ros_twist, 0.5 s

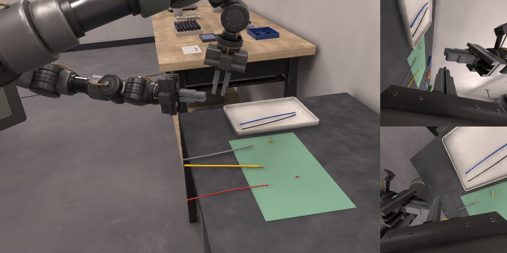R 573 -406 131, -12 21 -97, 48 -85 -24, 15. L 525 -376 124, 26 -97 0, 0 0 100, 2. Camera -179 -920 494, 68 57 -46, 61 -79 -8

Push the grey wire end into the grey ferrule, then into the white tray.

right_twist: {linear: {x: -0.018, y: -0.100, z: -0.064}, angular: {x: -0.03, y: -0.37, z: 1.83}}
right_gripper: {position: 0.014}
left_twist: {linear: {x: 0.000, y: 0.000, z: 0.000}, angular: {x: 0.00, y: 0.00, z: 0.00}}
left_gripper: {position: 0.000}
